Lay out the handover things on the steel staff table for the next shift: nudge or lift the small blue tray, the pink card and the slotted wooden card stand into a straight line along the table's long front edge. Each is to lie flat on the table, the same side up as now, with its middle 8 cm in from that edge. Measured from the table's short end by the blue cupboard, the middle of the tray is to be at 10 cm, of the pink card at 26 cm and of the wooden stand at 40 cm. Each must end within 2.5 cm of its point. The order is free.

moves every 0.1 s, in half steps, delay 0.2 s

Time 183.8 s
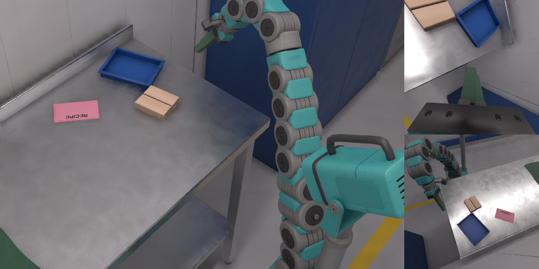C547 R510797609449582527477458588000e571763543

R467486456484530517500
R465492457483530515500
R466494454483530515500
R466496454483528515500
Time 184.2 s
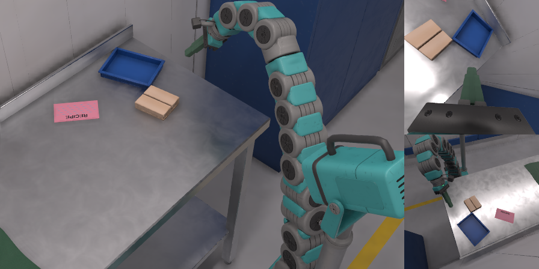C547 R503796601446580528500467594000e570760533

R465504453480528514500
R464504455481530516500
R465508453480528514500
R466510454482526513500
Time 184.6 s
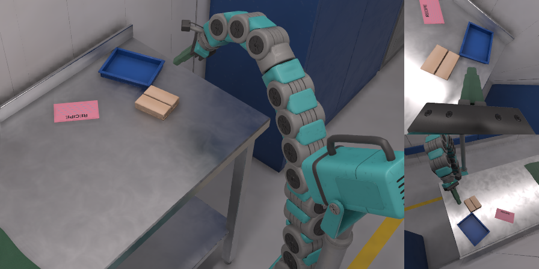C547 R494796591444577530526482595000e568758522

R470514462483524511500
R479512468487518509500
R487504479492512506500
R494502487493508504500
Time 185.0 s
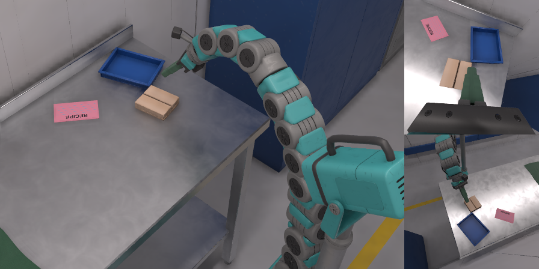C547 R487799582443576531544497590000e565757514

R497504495
hold
hold
hold
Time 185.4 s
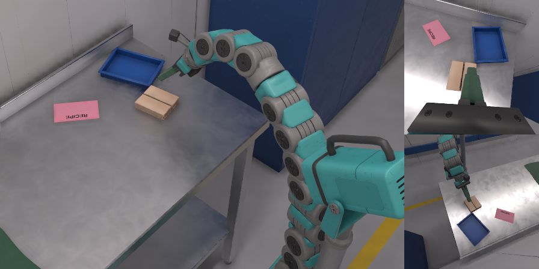C547 R486800581443576530546500589000e564757513

hold
R504498498
R506496499
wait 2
R502502499
